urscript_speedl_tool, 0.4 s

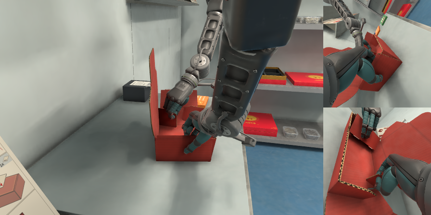R 34 355 826, -35 94 0, -49 -18 -85, 0, tips 14 38 105, 19 51 109, 7 45 62, -10 43 55. L 74 347 624, -45 86 25, -14 21 -97, 37, tips 15 -26 124, 24 -81 126, 7 -75 125, -10 -40 63. Base. Camera 1254, 0 35 94, 100 0 0

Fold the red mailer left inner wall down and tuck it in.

speedl(in_tool([0.000, 0.000, 0.000, 0.00, 0.00, 0.00]), a=5) # right
rq_move(255) # right
set_thumb([0.000, 0.000, 0.000]) # right
set_index([0.000, 0.000, 0.000]) # right
set_middle([0.000, 0.000, 0.000]) # right
set_ring([0.000, 0.000, 0.000]) # right
speedl(in_tool([0.011, 0.014, 0.027, -0.29, -0.02, 0.00]), a=5) # left
rq_move(203) # left
set_thumb([0.001, -0.012, -0.004]) # left
set_index([-0.002, 0.010, -0.002]) # left
set_middle([0.000, 0.009, -0.002]) # left
set_ring([0.000, -0.001, -0.002]) # left
set_base([0.000, 0.000, 0.000])
